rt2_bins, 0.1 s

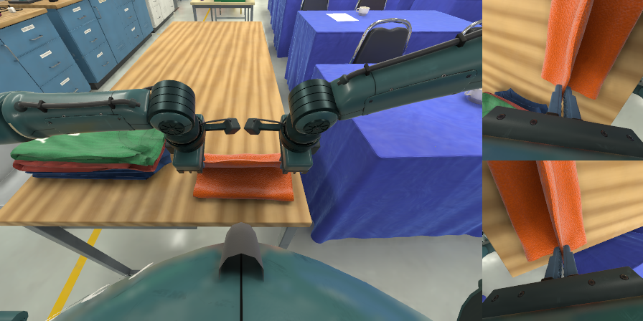R 419 -105 869, 33 -2 -94, 94 1 33, 6. L 424 101 868, 34 1 -94, -94 1 -34, 6. Base. Head 0 48. Camera 108 0 1223, 67 0 -74, 0 -100 0

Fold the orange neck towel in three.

0 123 128 124 128 124 128 238 123 128 125 128 125 128 238 128 128 128 128 128
